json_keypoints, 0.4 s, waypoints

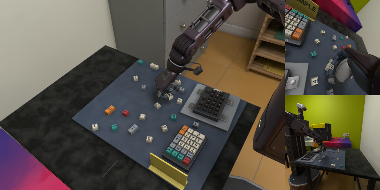R 418 -141 64, -9 -15 -99, 50 85 -17, 8, tips 14 22 90, 16 49 92, 5 37 58, -8 34 51, -18 34 46. Base. Camera 152 353 665, 43 -54 -72, -82 -56 -6
{"arm": {"points": [428.8, -123.2, 182.3, 411.3, -152.8, 66.5, 425.5, -128.9, 61.7], "thumb": [14.4, 22.2, 90.4], "index": [15.7, 49.2, 91.8], "middle": [5.2, 36.7, 57.5], "ring": [-8.3, 34.2, 51.4], "little": [-17.9, 33.7, 46.3]}, "base": [0.0, 0.0, 0.000]}

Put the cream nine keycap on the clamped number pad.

{"arm": {"points": [370.7, -146.2, 189.8, 376.0, -175.7, 72.8, 371.0, -150.3, 69.1], "thumb": [14.3, 23.4, 89.6], "index": [16.1, 46.5, 90.6], "middle": [5.2, 36.7, 58.2], "ring": [-8.4, 34.4, 51.2], "little": [-17.5, 33.6, 46.2]}}
